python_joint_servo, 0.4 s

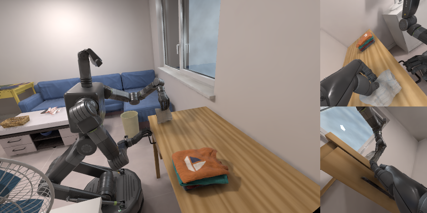R joints 29 10 -97 84 99 94 -73, 391 39 683, 92 0 -40, 40 0 92, 0, tips 64 96 80, 23 80 105, 4 84 111, -13 79 106, -32 96 106. L joints 65 21 -35 87 80 -95 -40, 520 68 896, 0 -5 -100, -3 100 -5, 0, tips 16 -35 125, 20 -50 125, 5 -49 125, -13 -48 122, -28 -49 109. Torso joints 206. Base. Camera 288 -955 1362, 19 90 -39, 97 -23 -7
right.servo_j([0.504, 0.172, -1.688, 1.459, 1.721, 1.647, -1.268])
right.gripper.move(0.000)
right.move_thumb(0.064, 0.096, 0.080)
right.move_index(0.023, 0.080, 0.105)
right.move_middle(0.004, 0.084, 0.111)
right.move_ring(-0.013, 0.079, 0.106)
right.move_little(-0.032, 0.096, 0.106)
left.servo_j([1.138, 0.370, -0.612, 1.521, 1.395, -1.651, -0.691])
left.gripper.move(0.000)
left.move_thumb(0.016, -0.035, 0.125)
left.move_index(0.020, -0.050, 0.125)
left.move_middle(0.005, -0.049, 0.125)
left.move_ring(-0.013, -0.048, 0.122)
left.move_little(-0.028, -0.049, 0.109)
torso.move(0.206)
base.move(0.000, 0.000, 0.000)

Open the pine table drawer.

right.servo_j([0.497, 0.152, -1.684, 1.408, 1.720, 1.641, -1.239])
right.move_thumb(0.064, 0.096, 0.079)
right.move_index(0.023, 0.081, 0.105)
right.move_little(-0.032, 0.100, 0.104)
left.servo_j([1.174, 0.338, -0.619, 1.519, 1.393, -1.664, -0.647])
left.move_thumb(0.019, -0.067, 0.109)
left.move_index(0.019, -0.032, 0.118)
left.move_middle(0.005, -0.040, 0.120)
left.move_ring(-0.013, -0.047, 0.122)
